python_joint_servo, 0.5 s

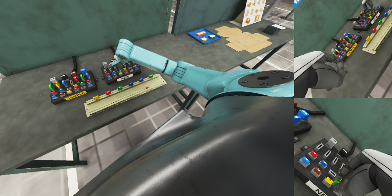R joints 54 30 -46 91 22 -79 49, 608 -214 94, 7 -1 -100, 99 -16 7, 0, tips 15 38 124, 24 53 126, 6 55 125. L joints 78 93 -61 139 85 -63 25, 365 302 238, 0 0 -100, -91 42 0, 0, tips 33 -78 95, 29 -110 121, 6 -40 64. Torso joints 346. Base. Camera 111 -42 528, 43 -33 -84, -61 -80 0
right.servo_j([0.938, 0.520, -0.805, 1.585, 0.389, -1.386, 0.851])
right.gripper.move(0.000)
right.move_thumb(0.015, 0.038, 0.124)
right.move_index(0.024, 0.053, 0.126)
right.move_middle(0.006, 0.055, 0.125)
left.servo_j([1.361, 1.623, -1.064, 2.432, 1.476, -1.094, 0.436])
left.gripper.move(0.000)
left.move_thumb(0.033, -0.078, 0.095)
left.move_index(0.029, -0.110, 0.121)
left.move_middle(0.006, -0.040, 0.064)
torso.move(0.346)
base.move(0.000, 0.000, 0.000)

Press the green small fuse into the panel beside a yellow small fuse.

right.servo_j([0.953, 0.576, -0.750, 1.348, 0.481, -1.171, 0.670])
right.move_thumb(0.016, 0.051, 0.120)
right.move_index(0.022, 0.046, 0.123)
right.move_middle(0.006, 0.049, 0.123)
left.move_index(0.029, -0.109, 0.121)
left.move_middle(0.005, -0.040, 0.064)
